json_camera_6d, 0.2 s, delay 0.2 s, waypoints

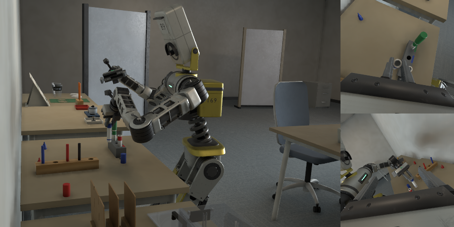R -299 -186 1975, 10 25 -96, -96 29 -3, 110. L -289 49 1799, -36 64 68, 86 -5 51, 20. Base. Camera 547, 4 -98 -18
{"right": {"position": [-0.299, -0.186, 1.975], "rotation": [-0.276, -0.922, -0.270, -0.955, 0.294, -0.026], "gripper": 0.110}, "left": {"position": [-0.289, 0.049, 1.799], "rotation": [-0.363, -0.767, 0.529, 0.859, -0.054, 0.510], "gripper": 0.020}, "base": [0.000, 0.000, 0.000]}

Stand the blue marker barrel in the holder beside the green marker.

{"right": {"position": [-0.299, -0.186, 1.974], "rotation": [-0.276, -0.923, -0.269, -0.956, 0.293, -0.024], "gripper": 0.110}, "left": {"position": [-0.275, 0.049, 1.850], "rotation": [-0.368, -0.768, 0.524, 0.854, -0.057, 0.517], "gripper": 0.000}, "base": [0.000, 0.000, 0.001]}
